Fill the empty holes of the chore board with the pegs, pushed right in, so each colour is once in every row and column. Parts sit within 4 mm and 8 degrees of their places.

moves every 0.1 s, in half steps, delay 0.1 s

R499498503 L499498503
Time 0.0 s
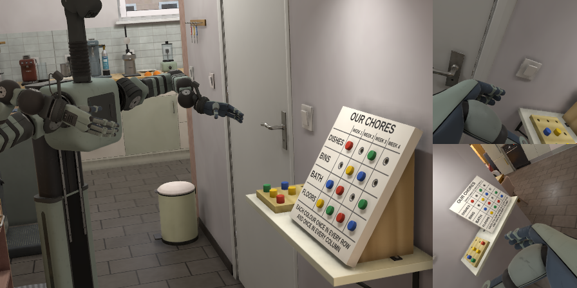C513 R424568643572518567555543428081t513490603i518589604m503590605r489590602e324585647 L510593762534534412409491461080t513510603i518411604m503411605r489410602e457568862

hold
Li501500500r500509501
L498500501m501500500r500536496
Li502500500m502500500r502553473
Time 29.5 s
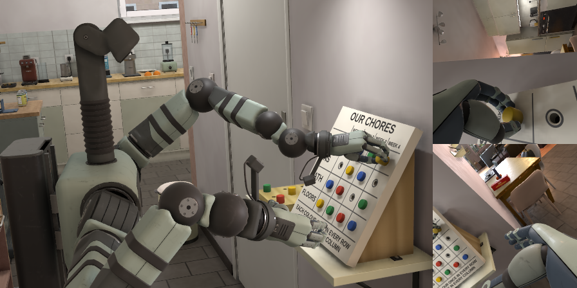C513 R533594496521518596586543473081t513490603i518589604m503590605r489590602e450610441 L593590573584550520451557566016t511476604i520447605m505446605r492464547e492554628

L472486499t500501500i500499500
L456478501i499499500m500499500
L440480528497496503500t500503500i499497500m500498499
L432492558493492509500t501506500i499493500m500494500r500501502e466478559
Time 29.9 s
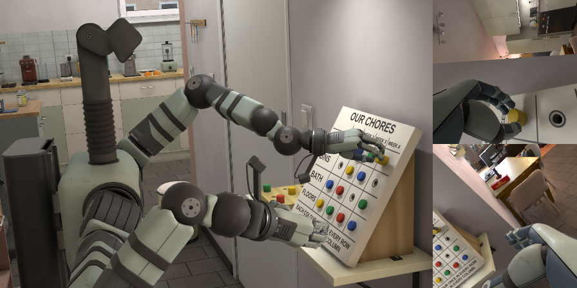C513 R534594496521518596586543474081t513490603i518589604m503590605r489590602e450610441 L588588573584550520451556566019t511477604i521446605m505445605r492464547e489551630

L436506582490488512500t501506500i500492500m500493500r500501504e466486572
L446516594486484515500t501504500r500501504e465492570
L452520598485482518500t501502500i500497500m500498500r500501505e463496564
L454522597486482520500r500501504e463500562
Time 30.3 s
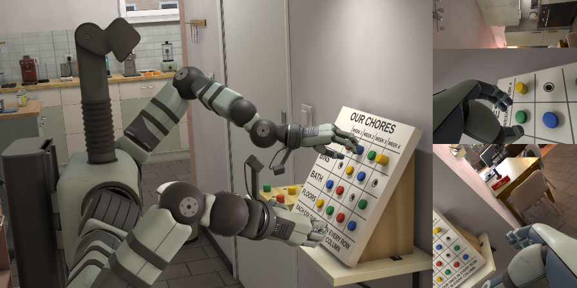C513 R533593496521518596586543474081t513490603i518589604m503590605r489590602e450610441 L575589588578559523441556558032t511483604i520438605m505438605r492465551e482547644

L457524598484480521500r500501503e462504560
L459524600482478521500r500500502e461508558
L462526603483478523500e461512557
L462526603483478523500e459514553
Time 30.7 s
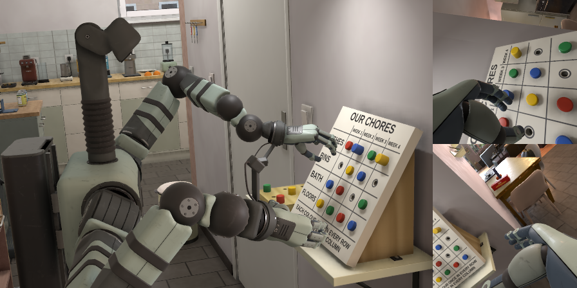C513 R533594496521518596586543474081t513490603i518589604m503590605r489590602e449610441 L566595609565572525426552542034t512484604i520437605m505437605r492466555e473548657

L464528600481476524500e461518550
L465526598481476524500e462522548
L465528598481478524500
L466528599481478524500
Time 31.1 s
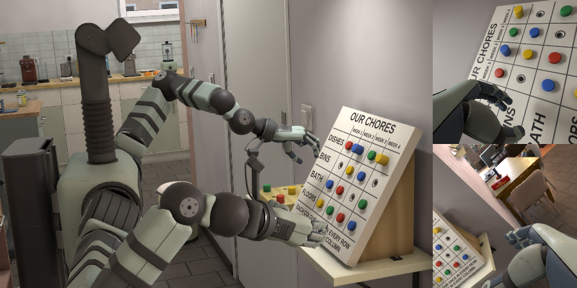C513 R534594496521518596586543474081t513490603i518589604m503590605r489590602e449610441 L558601630547585524412542521034t512484604i520437605m505437605r492466555e464551669

L466530599483476523500
L468530601483476523500
L468534601483478523500
L466534601482480521500
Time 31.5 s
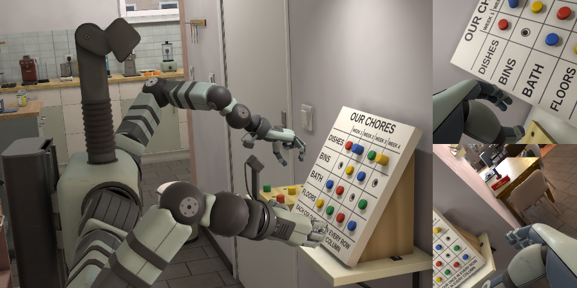C513 R533594496521518596586543474081t513490603i518589604m503590605r489590602e450610441 L550608651527595518404528501034t512484604i520437605m505437605r492466555e456557678

L466536601484480521500
L466538599485480518500e478540527
L467540597485482518500
L467544597487484517500
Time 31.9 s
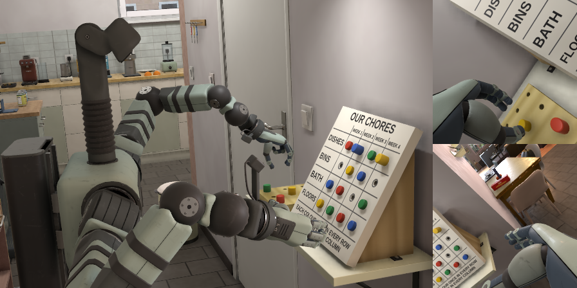C513 R533594496521518596586543474081t513490603i518589604m503590605r489590602e450610441 L543616671511599508402512484034t512484604i520437605m505437605r492466555e449565684

L470548589490486514500
L473552578493490509500
L480546552
L489538527499498503500
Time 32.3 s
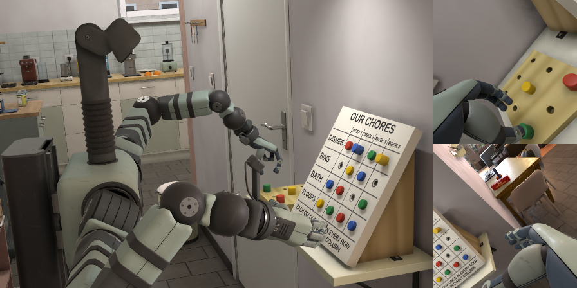C513 R534594496521518596586543473081t513490603i518589604m503590605r489590602e450610441 L537627690500600500404500474034t512484604i520437605m505437605r492466555e446572688

L495520510
hold
hold
L497498499
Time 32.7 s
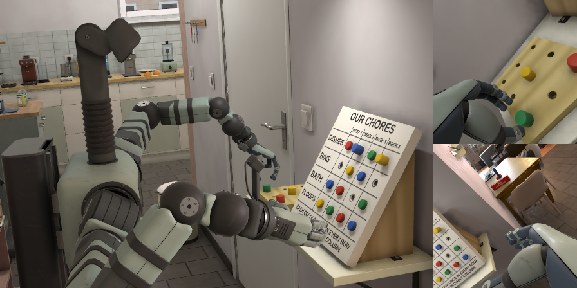C513 R534594496521518596586543473081t513490603i518589604m503590605r489590602e450610441 L535632694499600500404499473034t512484604i520437605m505437605r492466555e445575689

hold
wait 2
L499498498
hold
hold
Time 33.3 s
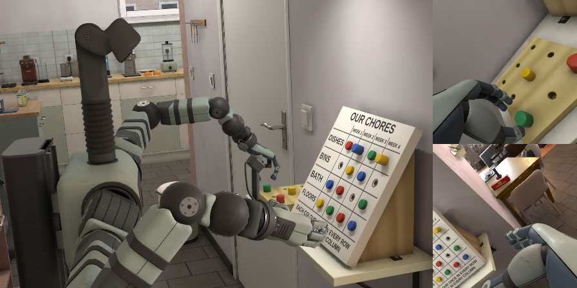C513 R534594496521518596586543473081t513490603i518589604m503590605r489590602e450610441 L535632694499600500404499473034t512484604i520437605m505437605r492466555e445575689

hold
L498514501t501499500i500501500
L500528500501500497500t501495500i499503500m500503500r500500499
L500536500t500499500i500501500m500501500r500501500
L498530501t500497500i500504500m500504500r500500501
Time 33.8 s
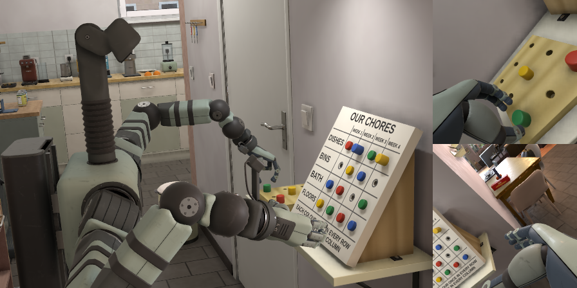C513 R533594496521518596586543473081t513490603i518589604m503590605r489590602e450610441 L536635694499600500404500473032t513483604i520438605m505438605r492466555e445576690

L498516501500502500500t500496500i500505500m500505500r500500501
Li500505500
L497500499t500496500i500505500m500505500
Lt500497500i500505500m500505500
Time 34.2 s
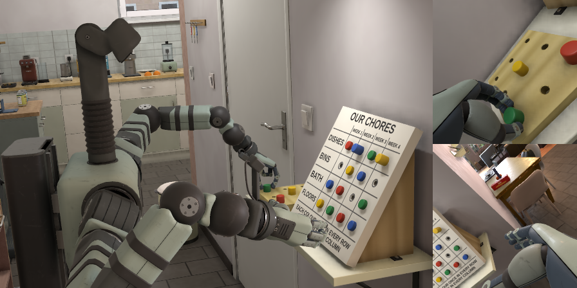C513 R534593496521518596586543473081t513490603i518589604m503590605r489590602e450610441 L536639694500600500404500474023t513479604i520443605m505443605r492466556e445578690

Lt500496500i500505500m500505500
Lt500498500i500501500m500501500
Lt501491497i499503498m500503498r500500498
Lt501484495i499506497m500506497
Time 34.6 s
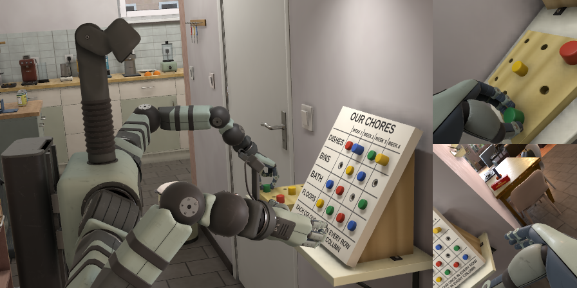C513 R533594496521518596586543473081t513490603i518589604m503590605r489590602e450610441 L536639694500600500404500474019t513478605i520447606m505446606r492466556e445578690

L498496501t501483495i499508498m500507497r500500497
L498482501i499509498m500508497
L497466499r500500498
L497444492r500500498
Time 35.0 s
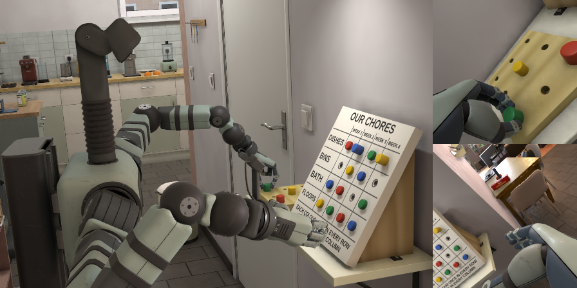C513 R534594496521518596586543473081t513490603i518589604m503590605r489590602e450610441 L536638694500600500404500474016t513476604i520447605m506446605r492466553e445578690

L500426483503502497500r500500498
L508422457509512490500
L514428431517520483500t502484495r500500498
L515440418520524480500e495490498
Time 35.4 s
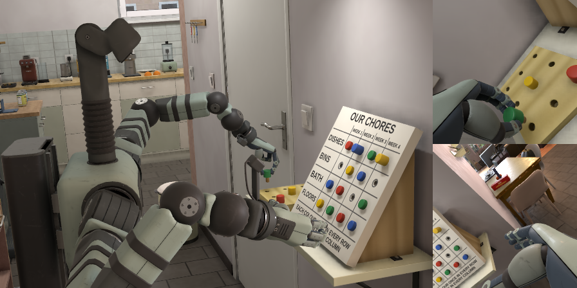C513 R533593496521518596586543473081t513490603i518589604m503590605r489590602e450610441 L537624690503600503403504477016t512476604i520447605m506446605r492466551e444573688

L513454419520526480500
L513464423520526478500r500499498
L514468427520526478500
L512472428520526478500
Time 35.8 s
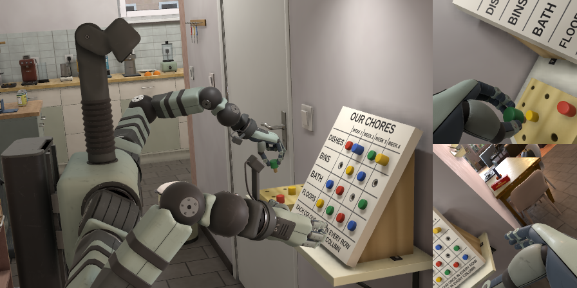C513 R534594496521518596586543473081t513490603i518589604m503590605r489590602e450610441 L541614673520597516402521497016t513476604i520447605m506446605r492466549e443570688

L513474429522526477500
L514474431522526479500r500499499
L514476431520526480500
L514478433520526478500
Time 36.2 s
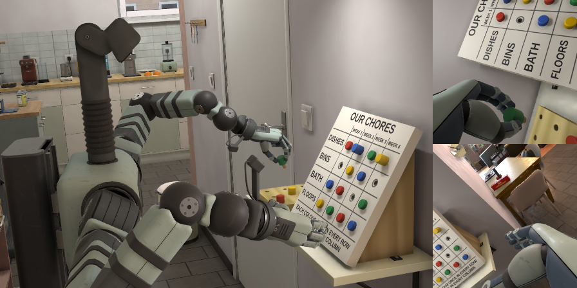C513 R533594496521518596586543473081t513490603i518589604m503590605r489590602e450610441 L545608658539589525408534520016t513476604i520447605m506446605r492465547e445568687

L514480433520526478500
L514480433520526478500
L516480431520526478500
L519480429520526480500
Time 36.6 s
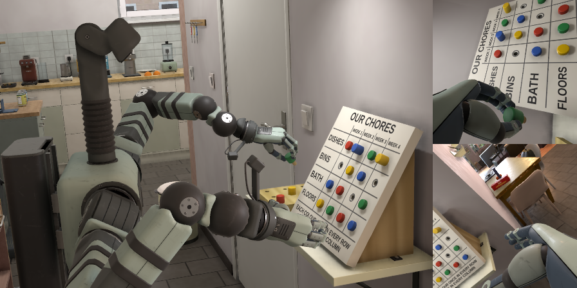C513 R534594496521518596586543473081t513490603i518589604m503590605r489590602e450610441 L549603644557577529420543542016t513476604i520447605m506446605r492464547e448565685

L522480426520528480500
L526480425520528478500e543496483
L532482423520526478500e551496477
L542488421519524481500e563492469
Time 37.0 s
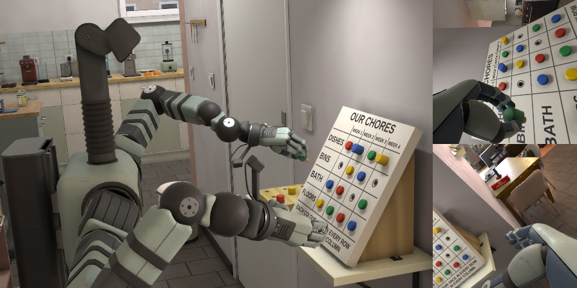C513 R534594496521518596586543473081t513490603i518589604m503590605r489590602e450610441 L555598628573563526438546563016t513476604i520447605m506446605r492464547e455563681

L552494426517522481500t503484495
L551504452510514488500
L540512481
L520508497
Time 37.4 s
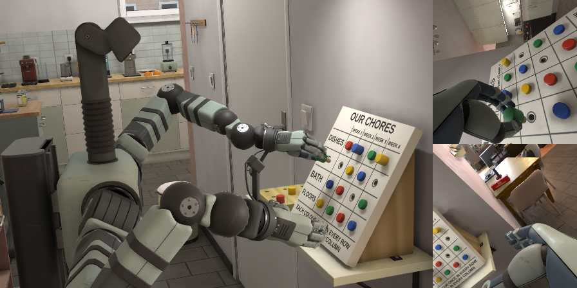C513 R534594496521518596586543473081t513490603i518589604m503590605r489590602e449610441 L566597613584550522453544577016t513476604i520447605m506447605r492464547e468562674

hold
hold
hold
hold
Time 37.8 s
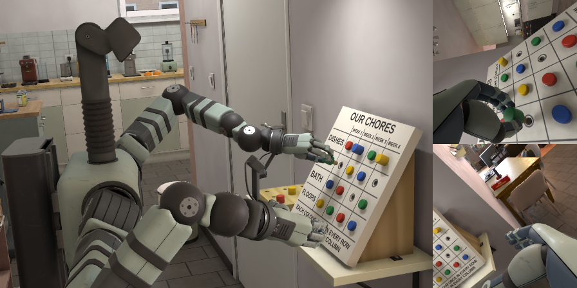C513 R533594496521518596586543473081t513490603i518589604m503590605r489590602e449610441 L568598612584550521454544577016t514476604i520447605m506447605r492464547e471562673

hold
L499498503
hold
L497498503
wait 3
L507504502498500501500t502477492i498511496m499511496
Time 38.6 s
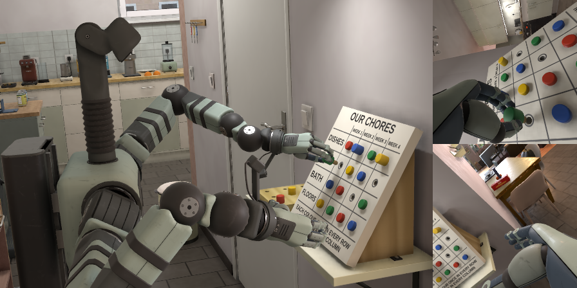C513 R534594496521518596586543473081t513490603i518589604m503590605r489590602e449610441 L568598613584550521454544577016t514476604i520447605m506447605r492464547e470562673

L515510505497500503500t503476491i498512496m499512495
L517512507t503475490i497514495m499513494
L515510507
L515510507
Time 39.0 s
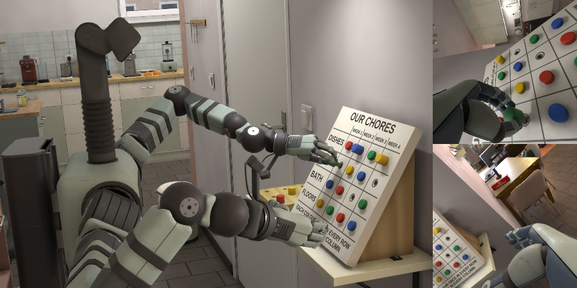C513 R534594496521518596586543473081t513490603i518589604m503590605r489590602e449610441 L571600613583552521453545576015t514475604i520448605m505447605r492464547e472563672

L518512508
L520514510
L523516511
L516514509
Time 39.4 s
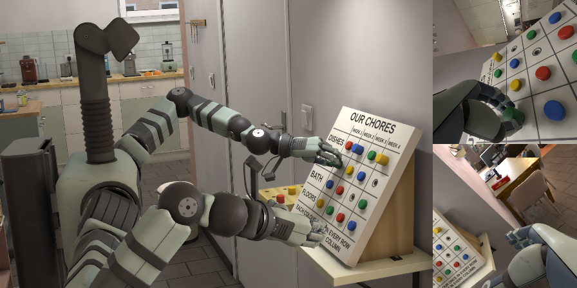C513 R533593496521518596586543474081t513490603i518589604m503590605r489590602e449610441 L574602614583551520454545576015t514475604i520447605m505447605r492464547e474564671

hold
hold
hold
L506506506t500487496i499506498m500506498
L501502504t500500501i500501500m500501500
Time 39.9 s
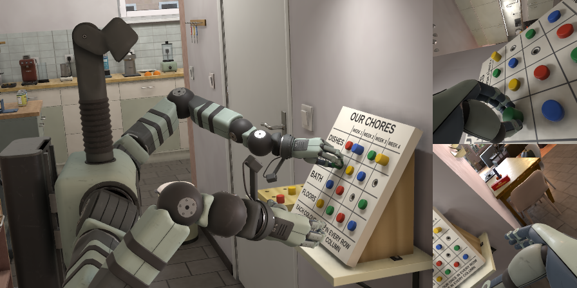C513 R533593496521518596586543474081t513490603i518589604m503590605r489590602e449610441 L575602614584551520454545576015t514476604i519448605m505448605r492464547e475565671

L497500503t500501500i500499500m500499500
L492496503
L477488500t500500499i500499500m500499500
L457480498499498503500i500499500m500499500
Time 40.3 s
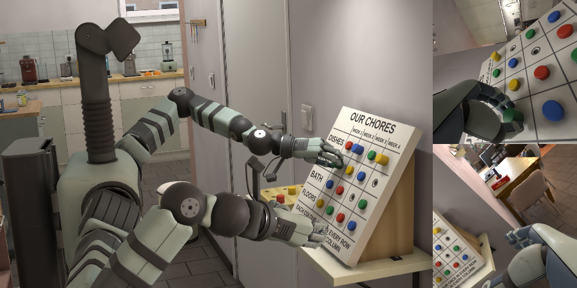C513 R534594496521518596586543473081t513490603i518589604m503590605r489590602e450610441 L575602614583552521453545576019t514478605i520446605m505446605r492464547e474564671

L439480513493494511500t500504500i500495500m500495500
L432488535488488519500t500506500i500491500m500492500r500501504e448490527
L442504553485484522500t499505500i500493500r500502505
L457516558483482525500r500502506
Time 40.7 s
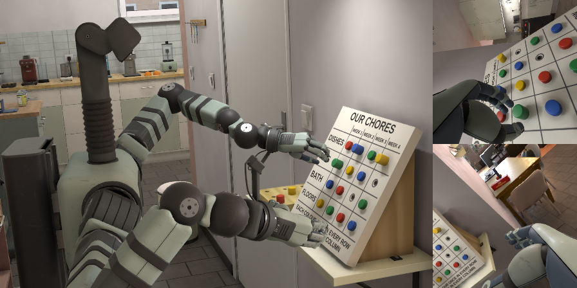C513 R533594496521518596586543474081t513490603i518589604m503590605r489590602e449610441 L564599617578559522447544572027t514481604i520441606m505441605r492465548e466561675

L470522559482480528500r500501505
L475520556482482528500
L477520555482482528500
L477522555482482528500
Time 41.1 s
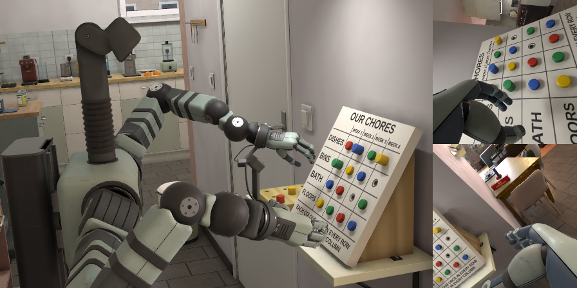C513 R534594496521518596586543473081t513490603i518589604m503590605r489590602e449610441 L556604629562575523430541558034t513484604i520438606m505437605r492467554e458561680

L481524554482482528500r500500501
L483524553484482527500
L483524553484482527500
L482526551482482528500
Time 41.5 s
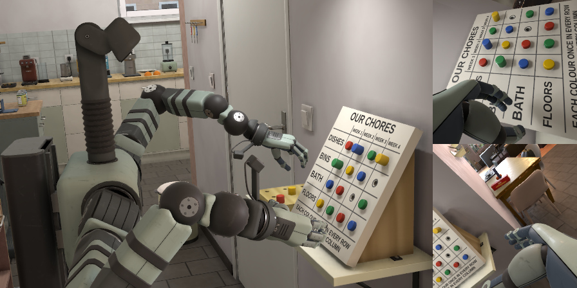C513 R533594496521518596586543473081t513490603i518589604m503590605r489590602e449610441 L552610640543588519416531543034t513484604i520438606m505437605r492467555e454562682

L483528553482482528500
L483532555484482527500
L484536557484482527500e503516508
L482542557484482527500
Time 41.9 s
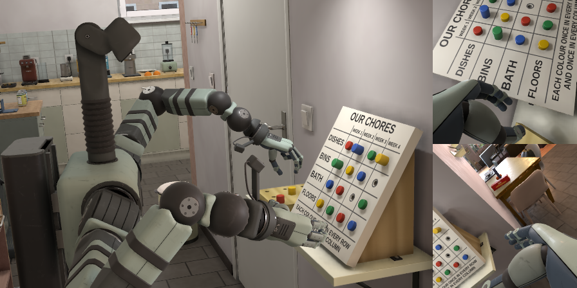C513 R533594496521518596586543473081t513490603i518589604m503590605r489590602e449610441 L548616651522597512406518528034t513484604i520438606m505437605r492467556e453564683

L484550557483484525500
L484556550485486522500
L489552534490490514500
L493540517
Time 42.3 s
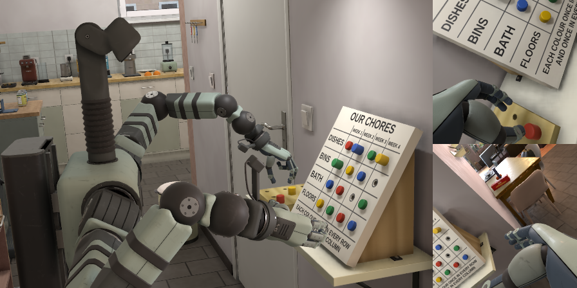C513 R534594496521518596586543473081t513490603i518589604m503590605r489590602e449610441 L544627662502600501401502516034t513484604i520438606m505437605r492467556e453568685

L496522508501498502500
hold
hold
hold
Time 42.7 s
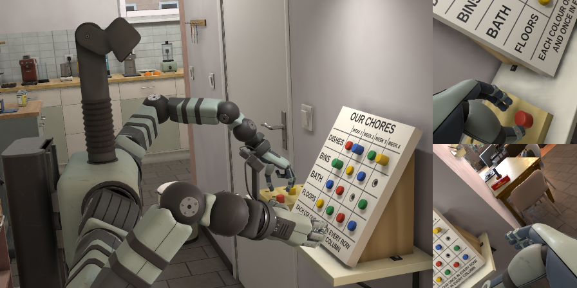C513 R533593496521518596586543473081t513490603i518589604m503590605r489590602e449610441 L543632664499600500401499513034t513484604i520438606m505437605r492467556e454570685

hold
L497498499
hold
L499498498
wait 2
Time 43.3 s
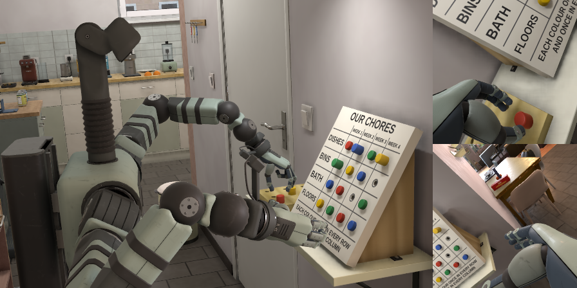C513 R533594496521518596586543473081t513490603i518589604m503590605r489590602e449610441 L543632664499600500401499513034t513484604i520438606m505437605r492467556e454570685

hold
L496514501i500501500
L497528503t500495500i500503500m500502500r500500499
L497534503t500499500i500502500m500501500r500499500
L498528501t500497500i500504500m500504500
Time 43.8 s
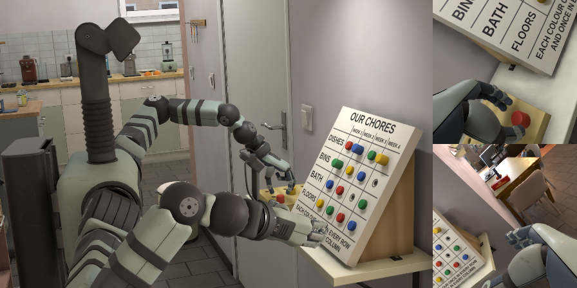C513 R533594496521518596586543473081t513490603i518589604m503590605r489590602e449610441 L543635664499600500401499513032t513483604i520439606m505438605r492467555e454571686

L498516501t500496500i500506500m500504500
Lm500504500
L498500501499500498500i500506499m500504500r500501500
Lt500497500i500506499m500504500
